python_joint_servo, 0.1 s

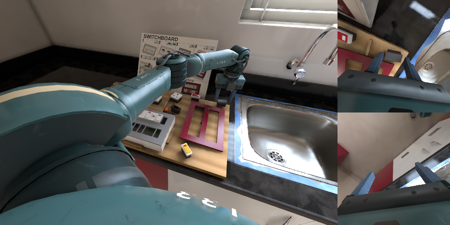R joints 116 2 84 76 66 100 99, 390 -546 301, 0 0 -100, 0 100 0, 110. L joints 84 22 -83 37 -97 88 55, 636 271 61, -1 0 -100, 65 -76 0, 55. Torso joints 386. Base. Head 47 43. Camera 85 61 469, 49 54 -69, 74 -68 0
right.servo_j([2.022, 0.029, 1.473, 1.330, 1.147, 1.749, 1.720])
right.gripper.move(0.110)
left.servo_j([1.460, 0.390, -1.446, 0.653, -1.696, 1.544, 0.963])
left.gripper.move(0.055)
torso.move(0.386)
base.move(0.000, 0.000, 0.000)
head.move(0.828, 0.757)

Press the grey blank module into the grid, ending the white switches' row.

left.servo_j([1.449, 0.392, -1.449, 0.659, -1.700, 1.530, 0.971])
head.move(0.825, 0.756)
